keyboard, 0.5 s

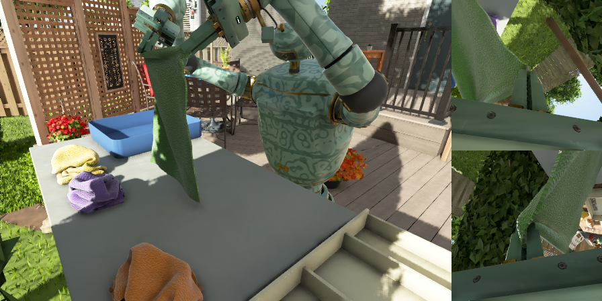R -209 24 715, -22 57 -79, 85 51 13, 3. L -73 17 556, -79 60 -15, -32 -60 -73, 3. Base. Camera 1232, 0 39 92, 100 -1 0

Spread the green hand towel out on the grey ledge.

R> a22 r5 s38 k1 e4 j4 x3 L> a21 r7 s38 k5 q3 j2
